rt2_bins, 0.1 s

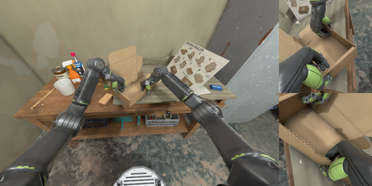R 604 -70 97, -6 -8 -99, 68 72 -10, 0, tips 15 37 123, 20 49 123, 5 50 123, -12 49 120, -27 50 110. L 559 113 158, -10 8 -99, -54 83 12, 15, tips 15 -32 123, 21 -62 124, 4 -62 123, -13 -60 120, -28 -63 109. Base. Head -2 44. Camera 100 -3 581, 72 -3 -69, -4 -100 0

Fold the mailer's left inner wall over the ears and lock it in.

0 127 128 132 128 128 125 255 128 128 128 128 128 128 128 128 128 128 128 128 128 128 128 128 130 138 123 132 132 207 128 132 129 128 125 129 128 125 130 128 122 129 128 122 128 128 128 128 128 128
